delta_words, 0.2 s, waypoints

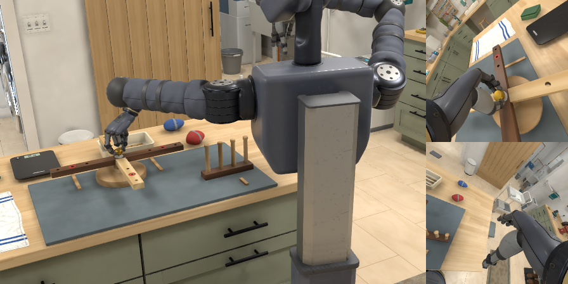R 204 418 1817, 0 100 0, -16 0 99, 96, tips 15 -12 123, 21 106 124, 4 106 125, -13 107 122, -28 104 102. L -372 751 1786, 0 100 1, 79 0 61, 21, tips 15 -28 124, 24 -63 126, 6 -65 125, -10 -43 56, -22 -42 51. Base. Camera 1771, -2 38 92, 100 5 0

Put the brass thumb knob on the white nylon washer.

R left 1 L down 1 cw 26 close 15t502484495i499508497m500507498r500501500l500500500 B500500500
